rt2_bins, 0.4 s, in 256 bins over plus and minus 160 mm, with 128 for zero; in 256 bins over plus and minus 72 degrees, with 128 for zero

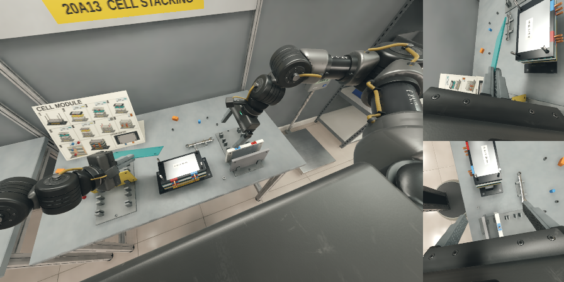R 446 -227 1140, 14 42 -90, 99 -2 14, 110. L 478 152 1119, 61 -56 -56, -61 13 -78, 2. Base. Camera 119 -26 1602, 55 -21 -81, -35 -94 0

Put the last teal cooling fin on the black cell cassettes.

0 128 128 128 128 128 128 1 110 84 113 124 105 134 255 128 128 128
